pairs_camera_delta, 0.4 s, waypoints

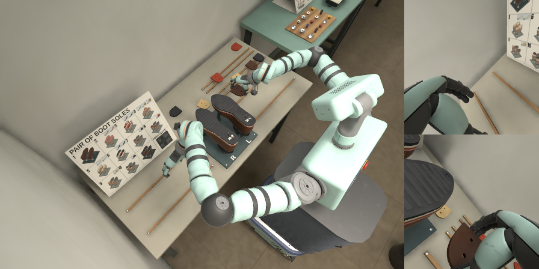R 181 -215 1241, 0 47 88, -80 -53 28, 62, tips 13 3 105, 18 78 106, 4 78 106. L -113 127 1004, -1 45 89, 67 -66 34, 67, tips 13 0 105, 17 -79 105, 4 -79 106. Base. Camera 1158, -1 -47 -88

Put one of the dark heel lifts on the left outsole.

R: position x=+22 y=+89 z=-117 rotation rx=-0.5 ry=+2.7 rz=+4.3 grip=-15 thumb thumb_x=+1 thumb_y=+10 thumb_z=+0 index index_x=+0 index_y=-6 index_z=+1 middle middle_x=+0 middle_y=-3 middle_z=+0 | L: position x=+0 y=+0 z=+0 rotation rx=+0.0 ry=-0.1 rz=+0.0 grip=-1 thumb thumb_x=+1 thumb_y=+0 thumb_z=+0 index index_x=+0 index_y=+0 index_z=+0 middle middle_x=+0 middle_y=+0 middle_z=+0 | base forward=+0 left=+0 turn_left=+0.0
